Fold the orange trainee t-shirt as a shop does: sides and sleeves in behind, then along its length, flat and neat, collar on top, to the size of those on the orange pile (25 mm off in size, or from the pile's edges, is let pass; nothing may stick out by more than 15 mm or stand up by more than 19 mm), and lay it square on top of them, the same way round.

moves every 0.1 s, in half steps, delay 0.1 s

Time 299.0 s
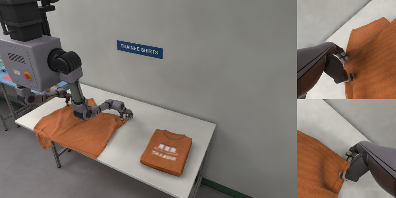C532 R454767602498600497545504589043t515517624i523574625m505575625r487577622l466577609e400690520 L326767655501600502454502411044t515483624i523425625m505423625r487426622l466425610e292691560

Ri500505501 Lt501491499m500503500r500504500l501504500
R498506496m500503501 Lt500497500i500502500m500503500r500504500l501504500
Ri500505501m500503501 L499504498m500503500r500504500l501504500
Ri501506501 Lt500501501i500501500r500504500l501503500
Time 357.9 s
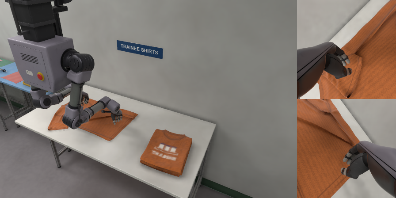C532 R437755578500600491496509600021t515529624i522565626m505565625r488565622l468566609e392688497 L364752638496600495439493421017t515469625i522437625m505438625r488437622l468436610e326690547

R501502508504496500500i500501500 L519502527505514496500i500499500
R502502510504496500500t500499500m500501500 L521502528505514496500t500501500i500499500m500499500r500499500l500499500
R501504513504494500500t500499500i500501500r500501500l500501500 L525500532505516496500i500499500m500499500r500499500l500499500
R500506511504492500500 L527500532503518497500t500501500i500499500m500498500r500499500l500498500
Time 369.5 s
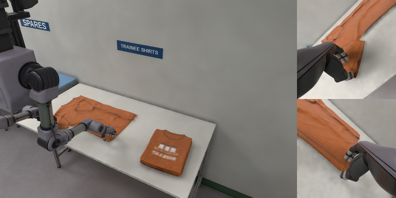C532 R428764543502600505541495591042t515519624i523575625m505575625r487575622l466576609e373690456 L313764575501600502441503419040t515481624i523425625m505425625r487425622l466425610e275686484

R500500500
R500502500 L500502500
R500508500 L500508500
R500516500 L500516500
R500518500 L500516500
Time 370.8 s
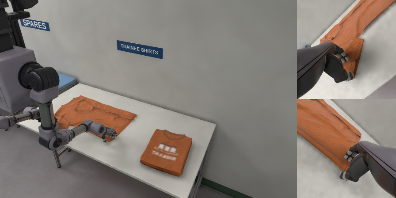C532 R428767543502600504541496591043t515517624i523575625m505575625r487575622l466576609e374690458 L313767575501600502441502419037t515479624i523428625m505426625r487429622l467428610e276686485

R498504496 Lt501492499m500503500r500504499l501504500
Rt500503501 Lt500498500r500503499l501503500
Lt500502501r500503500
Lm500502500r500503500l501503500
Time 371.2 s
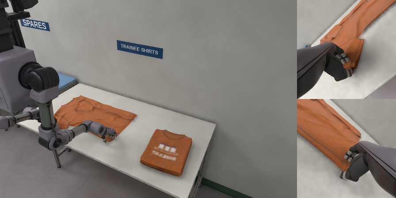C532 R428767543502600504541495591042t515518625i523575625m505575625r487575622l466576609e374690458 L313767575502600502441503419027t516472623i522432624m505429625r487434622l468433610e276686485

R499506498 Lt500503501i500500501
hold
Lr500501500
Rt500502499 Lm500501500r500502500l500501500
Rt500503499i500497500m500498500r500498500l500498500 Lr500501500
Rt500507499i500498500m500499500r500494500l501495500 Lt499504501i500498500m500499500r500496500l499497500
Rt501514498i500495499m500497499 Lt499506501i500496500m500497500r499492500l498493500
R499504498t502522496i499492499m500496499 Li500496500m500496500r499491500l498492500
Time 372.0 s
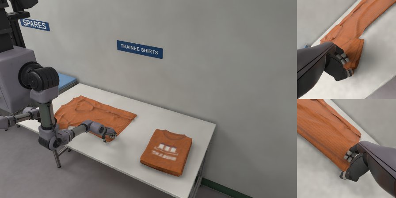C532 R428767543502600504541495591039t515520624i523574625m505574625r487572622l467573609e374690458 L313767575502600502441503419027t515473624i522431625m505430625r488434621l468434610e276686485

Rt502520495i499491498m500495498r500498500l500498500 Lt500507501i500497500
R499504498t499491502i500502501m500501501r500503500l499503500 Lt500507501
Rt499489503i500503501m500502501r500501500l500501500 L498506496t500504501i500501500m500502500r500502500l500501500
R499504498t499486503i500505501m500501501r500501500 Lt500501500i500501500m500499500r500501500l500501500
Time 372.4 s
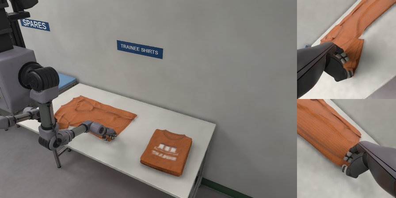C532 R428767543502600505541495591022t516533623i522568624m505571624r487571622l467572609e374690458 L313767575502600502441503419035t515477624i523428625m505427625r487427621l466427610e276686485

R498508496t499492501i500503501m500499501 Lt500494499i500503499m500501500r500504500l501504500
Rt499492501 Lt501489498i500505499m500501500r500505500l501504500
Rt499491502 Lt501485497i499507499m500503499
Rt499491501m500499500 Lm500503499
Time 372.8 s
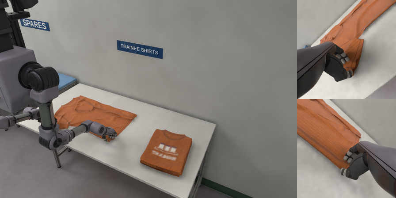C532 R428767544502600505541494591029t516527623i523571626m505571625r487571622l467572609e374690458 L313767575502600502441503419025t516471623i522432625m505428625r487432621l467431610e275686485

Rt499496501i500498500r500497500l501497500 Lt501487496i499507498m500505499r500502500l501502500
Rt500504499i500494499m500498499r501494500l501493500 L498504496t500493498i500505499r500502500l501503500
R497508493t501511498i499491498m500496499 L498506496t500499501i500502500r500503500l501503500
Rt501515497i499491498m500495499 Lt499505503i500499501m500500501l501503500
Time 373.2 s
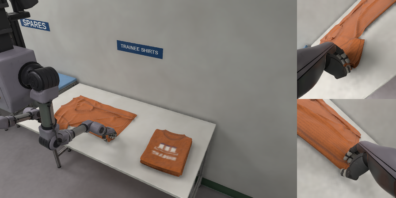C532 R428767543502600505541495591027t516527623i522568625m505569625r487567622l468567609e374690458 L313768575502600502441503419007t516458620i522439623m505433624r488435621l468434610e276686485

R498506496t501512497r500498500 Lt499507503i500498501m500500501r500503500l501503500
Rt500504500r500497500l501498500 Lt499506502r500503500
Rt499497501i500499500m500499500r500496500l501497500 L498506496t499506502i500498501m500500501l500502500
R498506496t499494502i500501501l501497500 Lt499506502i500498501
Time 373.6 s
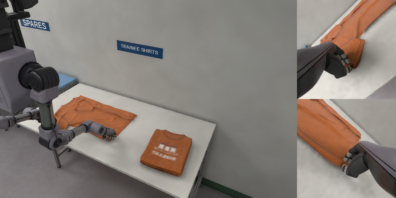C532 R428768543502600505541494591009t516539621i522562624m505565624r488563622l468564609e374690458 L313767575502600503441503419010t516461622i522438624m505434624r488438621l469437610e276686485

R498508496t499494502m500499501r500497500l501497500 Lt499507502i500498501
Rt499494502 Lr500501500l500501500
Ri500502501m500500501r500500499l500499500 Li500498501
Rt499493502i500503501m500502501r500503500l499503500 L498506495t500507502i500497501r500498500l500498500
R497508493m500501501r500504500l499504500 Li500498501m500501501r500497500l499497500
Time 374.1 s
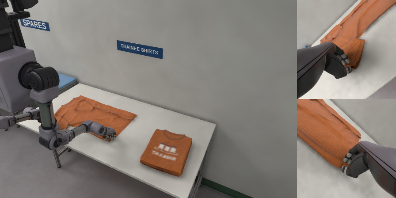C532 R428767544502600505541494591012t516536622i522562625m505564625r488560622l469561609e374690458 L313767575502600503441503419013t515464622i522437625m505434625r488439621l469438610e276686485

Rr500504500l499504500 Lt500507502r500496500l499496500
R495506493t500495501r500500499l500500501 Lt499504501i500501500m500502500r500499500l500500499
Rt500503500i500497500m500499500r500496500l501496500 L498506495t500500501r500503500l501503500
R498508495t501511497i499493498m500497499 Lt501492498i500506498m500503499r500505500l501505500
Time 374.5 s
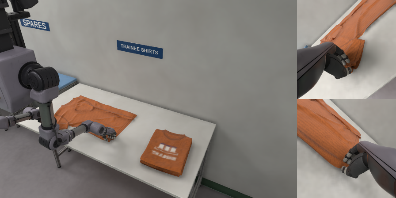C532 R428767543502600505541494591016t515534623i522563625m505564625r488563621l468564610e374690458 L313767575502600503441503419014t515465623i522437625m505436625r488436621l468436609e276686485

Rt502517494i499490497m500495498 Lt501485495i499509497m500504498
Rt503522490i499487495m500493497r500497500l501498500 Lt502478490i499513495m500507497r500503500l501503500
Rt502516493 Li499510497
Ri499491497m500496499 Lt502486494m500504499
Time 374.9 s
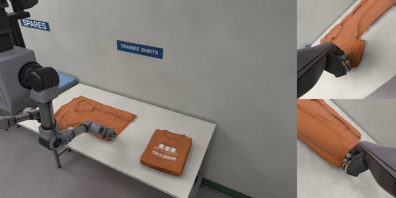C532 R428768543502600505541494591000t516544620i521558624m505559623r488559622l469560609e374690458 L313768575502600502441503419000t515455620i521442623m505440623r488441621l469440610e276686485

R498506496r500499500l500498500 L499504498t502488495r500501500
Rt501511496r500499500 Lt502489496i499509497m500502500r500502500l500501500
R498508496t501508497i499492498m500498500r500498500l500498500 L499506498t502492497i499507498m500502500l500502500
Rt501514494i499489497m500496499 Lt502488495i499510497m500503500r500502500
R498506496m500495499l500499500 Ll500502500
Rt502518491i499487495m500494498r500499500l500499500 Lt503483492i499513496m500505499
Rt502519491i499486495r500498500l500498500 Lt503481491i499513495m500505498r500501500l500501500
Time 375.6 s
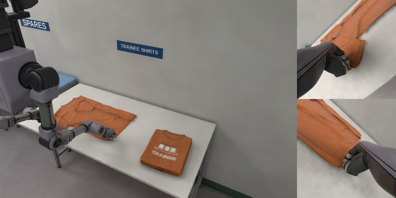C532 R428767543502600505541494591000t516545621i521557624m505557624r489555622l470556609e374690458 L313767575502600503441503419000t515455621i521443624m505443624r488445621l470444610e275686485

L499504498i499514495l500501500
Rt502520490 Lt503480490m500505498r500502500l500501500
Ri499485494m500494498l500499500 Ll500501500
Lt504480490i499515494l500501500
R498506496 L498506496m500506498
Rr500499500 Lt504479490l500501500
Rt503521490 Lr500501500
hold
Rm500494497l500499500 Li499516494l500501500
Ri499484494m500493497 L499506498
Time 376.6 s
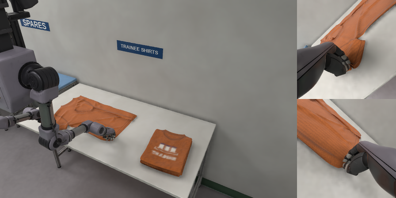C532 R428767543502600505541494591000t516545621i521558625m505557624r489553622l470554609e374690458 L313767575502600503441503419000t515455621i521443625m505443624r489447621l471446610e275686485

hold
R498504496 L500500500t504478489m500507497r500501500
R500500500495500502500r500499500 L502486504499500503500
R502496504493500503500 L504472509498498505500
R505490507493500503500t503521489 L506460515497498503500i499517493l500501500
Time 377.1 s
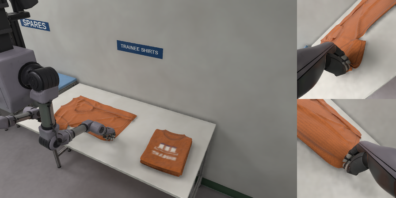C532 R428767543501600502541497591000t516545621i521558625m505557624r489553622l471554609e375691459 L313764576501600502442502419000t515454621i521443625m505443625r489448622l471446610e276686485

R508486508493500503500i499483493 L510456517495500502500
R506486508493500503500m500493497 L512452521495500504500
R506490508493500503500 L514450527493500505500
R508490508493502503500 L513448529492500506500
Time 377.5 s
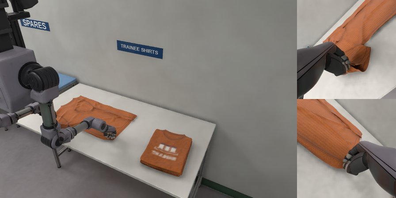C532 R429764545499600497541503591000t515545621i521558625m505557624r489552622l471554609e376691461 L316754580498600498442497419000t515454621i521443625m505443625r489448621l471447610e279687487

R509492509493502503500l500499500 L514450531492500506500
R506492508493502503500 L515450533492500506500
R506494508493502503500 L517452534492500506500
R507492510491502504500 L518454536492500506500
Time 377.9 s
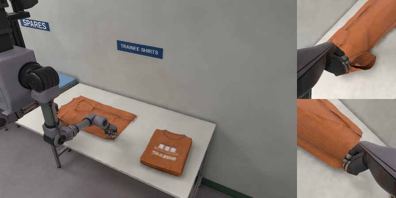C532 R431762546496600492543509590000t515546621i521558625m505557624r489552622l471553609e378691465 L319743587493599492442489419000t515454621i521443625m505443625r489448621l471447610e284689495

R508494508491502504500 L520458539492500506500
R508494508493502503500 L520460539493500505500
R505494507493502503500 L519466538493500505500
R505496507493502503500 L518472536493500503500
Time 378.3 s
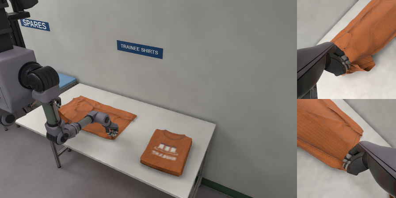C532 R432761548493599486543516589000t515546621i521558625m505557624r489552622l471553609e380691469 L323735595490599487443483420000t515454621i521443625m505443625r489448621l471447610e290691506

R503496507493504503500 L518474536495500502500
R502498505495502502500 L516478530497500503500
R502498504496500502500 L511486519
R502500499
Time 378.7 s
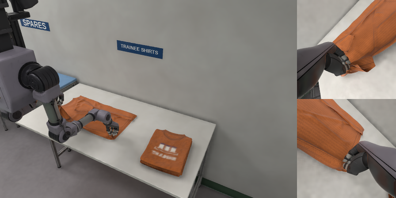C532 R433760549491598482544520587000t515546621i521558625m505557624r489552622l471553609e382690472 L326730601488598484443480420000t515454621i521443625m505443625r489448621l471447610e295691515

hold
hold
hold
B501500500
B510500500
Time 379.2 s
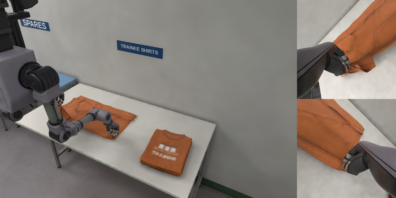C532 R433760549491598482544520587000t515546621i521558625m505557624r489552622l471553609e382691472 L326730601488598484443480420000t515454621i521443625m505443625r489448621l471447610e295691515

B525500500
B540500500
B549500500
B551500500
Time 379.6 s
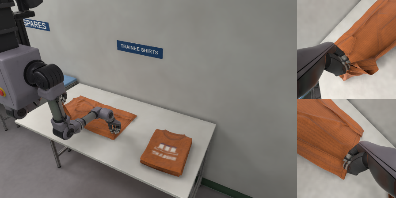C532 R438760559491598482544520587000t515546621i521558625m505557624r489552622l471553609e389690485 L331730612488598484443480420000t515454621i521443625m505443625r489448621l471447610e301691528

R500500500 B545500500
L500500500 B531500500
B514500500
hold
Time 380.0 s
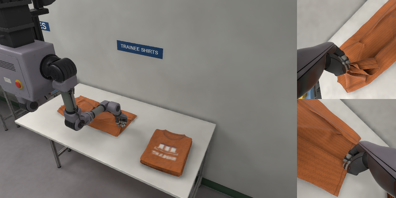C532 R446760575491598482544520587000t515546621i521558625m505557624r489552622l471553609e395690498 L340730628488598484443480420000t515454621i521443625m505443625r489448621l471447610e308691541

hold
hold
hold
hold
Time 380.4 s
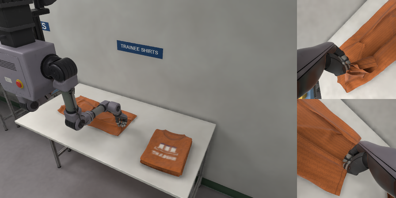C532 R446760574491598482544520587000t515546621i521558625m505557624r489552622l471553609e395691497 L339730627488598484443480420000t515454621i521443625m505443625r489448621l471447610e308691540

hold
hold
R501500502498500501500 L506502513498498501500
R501500502496500502500 L513504525
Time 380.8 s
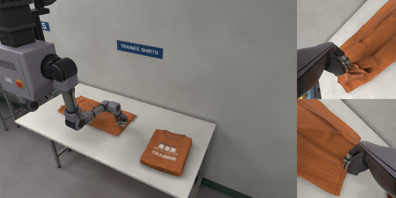C532 R446760574491598482544521587000t515546621i521557625m505557624r489552622l471553609e395690498 L339730627488598484443480420000t515454621i521443625m505443625r489448621l471447610e308690542

R504498505495500502500 L518506536496498502500
R503500503493500503500 L519512538496498502500
R504500505493500505500 L520516541496496502500
R503500503493502505500 L521520543496496502500
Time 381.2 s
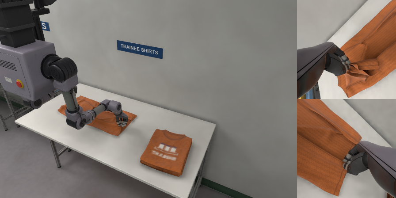C532 R446760575489597477544525586000t515546621i521557625m505557624r489552622l471553609e397690501 L343732634487597481445477420000t515454621i521443625m505443625r489448621l471447610e312689551

R503500503493500503500 L523522542498496501500
R502500504491500504500 L521528543500496500500
R503502503491500504500 L520536541502496499500
R504506505491500504500 L520544541503494501500
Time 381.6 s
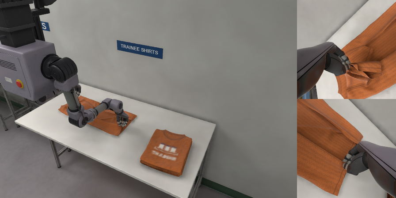C532 R447760575485595472543532584000t515546621i521558625m505557624r489552622l471553609e399689504 L348738644487597478448475419000t515454621i521443625m505443625r489448621l471447610e316686560

R504506505491500504500 L521548537501494502500
R503506503491500504500 L519550533502496499500
R503506503493500505500 L515548528502496499500
R501506502495500504500 L512544521502494499500
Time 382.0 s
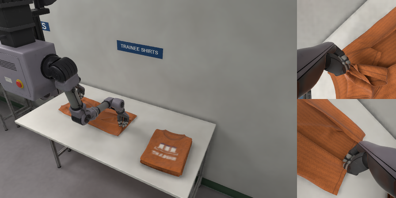C532 R447762576483592466542539582000t515546621i521558625m505557624r489552622l471553609e402688508 L352748652487597478451475417000t515454621i521443625m505443625r489448621l471447610e319683568

R503506501495500502500 L511544519504494498500
R501506502495500502500 L507538516505494498500
R501506502 L505534511
R501504502498500501500 L503528507504496498500
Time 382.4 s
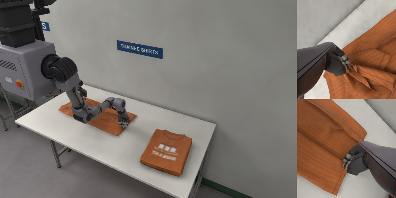C532 R448763576481590462541543581000t515546621i521558625m505557624r489552622l471553609e404688511 L354757656489597479454477414000t515454621i521443625m505443625r489448621l471447610e322680573

L502516504
R500500500 L501506502
hold
hold
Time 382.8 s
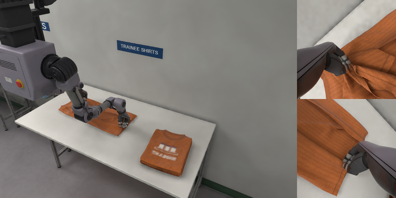C532 R448763576480590461541543580000t515546621i521558625m505557624r489552622l471553609e404688511 L354760656490598480455478413000t515454621i521443625m505443625r489448621l471447610e322679574

hold
R502498505 L501500502
R505496511 L500500504
R507496516 L499500507
R508496518502500499500 L497500508
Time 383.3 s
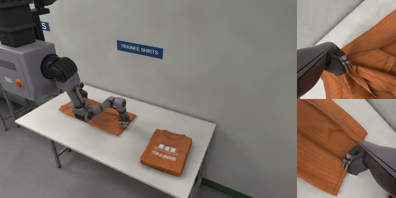C532 R449763578480590462541543580000t515546621i521558625m505557624r489552622l471553609e405687513 L354760657490598481455478413000t515454621i521443625m505443625r489448621l471447610e322679575

R510498517 L497502508
R511498519502500499500 L500502509
R510498522 L500502511
R510502522502500499500 L499502512
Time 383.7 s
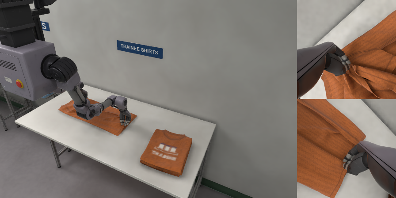C532 R451762582481591462541542581000t515546621i521558625m505557624r489552622l471553609e407685517 L354761659490598480455478413000t515454621i521443625m505443625r489448621l471447610e323677578

R509504520 L497504508
R508506518 L497504508
R507504516 L499506507
R506504513502500499500 L499504507
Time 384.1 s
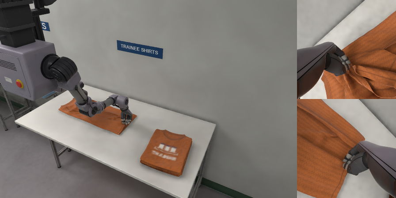C532 R453764586481591463541542581000t515546621i521558625m505557624r489552622l471553609e409683521 L354762661490598480455478413000t515454621i521443625m505443625r489448621l471447610e323676581

R505502507
L501500502
R500500500
hold
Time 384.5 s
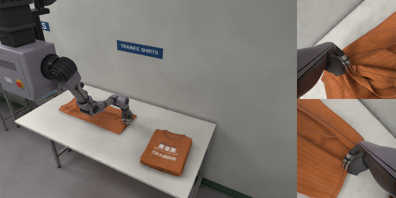C532 R453764587481591464541541581000t515546621i521558625m505557624r489552622l471553609e410683522 L354762661490598480455478413000t515454621i521443625m505443625r489448621l471447610e324675581

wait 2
Rt503520490
Rt502512495i499489496m500496498r500502500l499503500 Lt503487494i499512495m500505498r500498500l499498500
Rt501498501i500497499m500501500r499506500l499505500 Lt501502501i500503499m500501500r500495500l499496500
Rt500489503i500502500m500503501r499508500l499507500 Lt500511503i500498500m500498501r499493500l499493500
Rt500487503i500502500m500503501 Lt500512503m500497501l499495500
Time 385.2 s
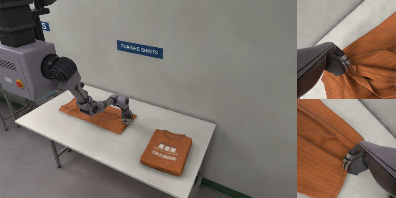C532 R453764587481591464541541581000t515544622i521558625m505558625r488556622l470556609e410683522 L354762661490598480455478413000t515455622i521443625m505443625r489445621l470445609e324675581

Rt500488503i500503500l499504500 Lt500512502i500497500l499496500
Rt500495501 Lt500504501i500499500m500499500
Rt500499500 Lr500499500
Rt500500499i500501500m500502500r500502500l500502500 Lt500501500i500498500m500498500r500497500l499498500
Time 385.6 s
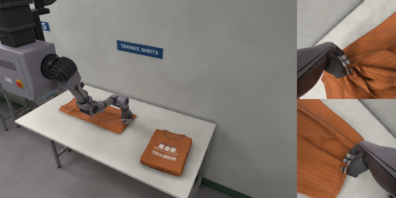C532 R453764587481591464541541581013t515532625i522560625m505560625r488560622l469561609e410683522 L354762661490598480455478413012t515467625i522440625m505440626r488441621l469440609e324675581

Rt500498500i500502500m500503500r500503500l499503500 Li500497500m500497500r500497500l499497500
Ri500502500
Lt500501500
Rt500498500i500502500m500502500r500502500l500501500 Lt500502500i500499500m500499500r500499500l500499500
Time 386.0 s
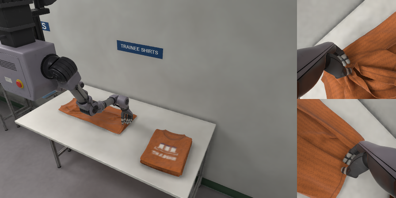C532 R453764587481591464541541581017t515531625i522562625m505563625r488563622l468564609e410683522 L354762661490598480455478413016t515468625i522438625m505438625r488438621l469437609e324675581

Rt500497500i500504500m500503500r500503500l499503500 Lt500504500i500497500m500497500r500496500l499497500
Ri500503500
hold
R501500502t500498500i500501500m500501500r500501500 L501500502502500499500i500499500m500499500
R502500505502502499500i500501500m500501500r500501500l500501500 L507500510504500498500t500501500i500498500m500498500r500499500l500499500
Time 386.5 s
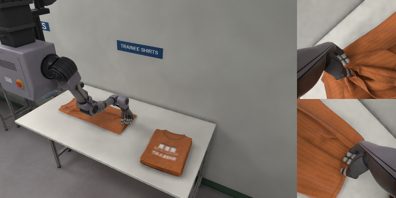C532 R453764587481591464541541581023t515528624i522566625m505566625r488566622l468567609e410683522 L354762661490598481455478413022t515472625i522435625m505435625r488434622l468434610e324675581

R506498508505502496500m500501500r500501500 L512502517507500497500l500499500
R507496510508500494500t500498500i500502500m500502500r500502500l500501500 L516500521509500496500t500502500i500498500r500498500l500498500
R506494508511500495500t500499500l500501500 L516498517508502494500r500499500
R507484506513500494500r500501500 L515488515508508494500
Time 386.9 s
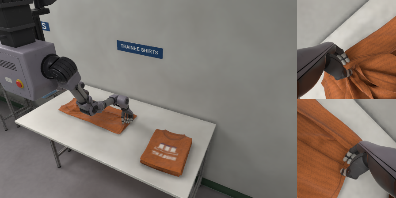C532 R454763589484593468543536583026t515526624i522567625m505567625r487568622l468568609e409683521 L356762665492599486455484412025t514473625i522433625m505433626r487433622l468432610e326672584

R506474504516500491500 L511478510509512496500
R504470498516500491500 L506472504507516497500
R499468494515500494500i500499500m500499500r500499500 L502470495505522496500t501499500i500501500
R499470487513500494500 L496466486505522496500
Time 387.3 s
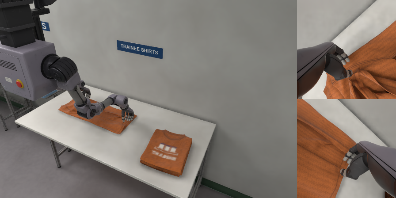C532 R456758590489597479545524586027t515526624i522568625m505568625r487568622l467569609e406687514 L359757667495600492446490417026t514474624i522433625m505433626r487432622l467432610e323676581

R496472482513500494500t500501500l500499500 L489464476505522496500m500501500r500501500l500501500
R491476475511500495500 L485468465503520497500t500499500i500501500
R490480472509500496500i500499500m500499500r500499500 L481472462503520497500t500499500i500501500m500502500r500502500l500502500
R490486474509500496500 L480480461502520499500t500495499i500502500
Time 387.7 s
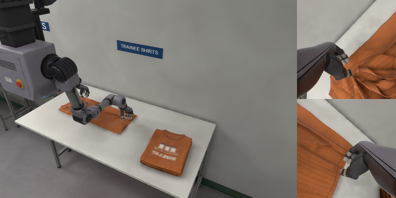C532 R455752586494599487546514588026t515527624i522567625m505567625r487567622l468568609e401689504 L356750661496600496433495426024t515473624i522434625m505434625r487433622l468432610e316683571

R490494474508500494500t500501500i500499500m500499500r500499500l500499500 L480490459500518500500t500498500i500501500l500502500
R490498474507500495500 L482498460499516498500t500497500i500501500m500501500r500501500
R489500476507500497500t500501500i500499500m500499500r500499500l500499500 L483500462499514498500t500494498i500503499m500503499r500501500
R492500477507500497500t500504499i500498500m500498500 L483500462498514501500t500499500i500501500m500501500r500501500
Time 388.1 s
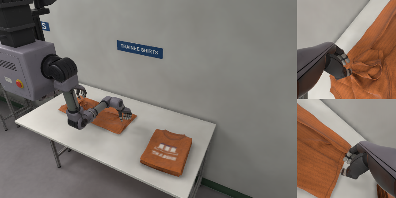C532 R453750581497600493546507588024t515528624i522566625m505566625r488566622l468567609e397691496 L352748653497600498423496436019t515469624i522435625m505435625r488435622l468434610e310687563

R491500475505500498500t500501500i500499500m500499500r500499500l500499500 L482502460498514501500t500501500i500501500m500501500r500501500l500501500
R491500475504500498500 L480504461500512500500t500500501r500501500
R489500476504500498500 L480504461500510500500t500494498i500503499m500502499r500501500l500501500
R490502478504500498500 L483504462500508500500t500501500i500501500m500501500r500501500l500501500
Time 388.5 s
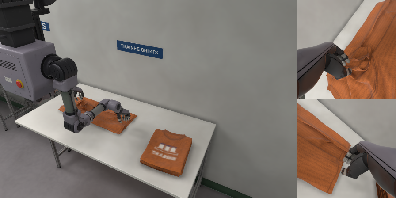C532 R451750576499600497546503589021t515529624i522565625m505565625r488565622l468566609e393691489 L348748644496600498418496444016t515468624i522437625m505437625r488436621l468435609e304689556

R492502482504500498500m500499500r500499500l500499500 L486504464498506501500r500501500
R493500484t500501500 L489504470498506501500
R494500487502500499500 L489502476
R498500495 L494502487499502498500
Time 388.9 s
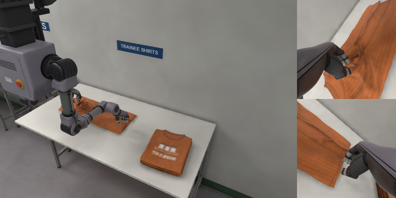C532 R449751572500600500546500589021t515529624i522565625m505564625r488565622l468565609e391691485 L345749637496600498415495448016t515469624i522437625m505438625r488437621l468436609e301690551

hold
L501500502
hold
L498502501i500501500m500501500r500501500l500501500
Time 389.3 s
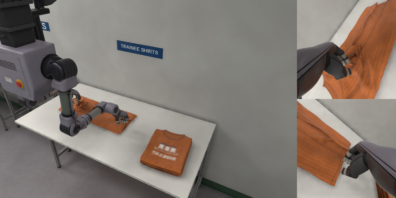C532 R449750571500600500546500589020t515530624i522565625m505564625r488564622l468565609e391691485 L345749636496600498415496448016t515469624i522437625m505438625r488437621l468436609e300690551

L496510500499504503500t500498500
L491518500498506505500t501491498i500504499m500503499r500502500l500502500
L491524500498506505500t500498500i500501500m500501500
L495530498499506503500t500496499i500503499m500502499
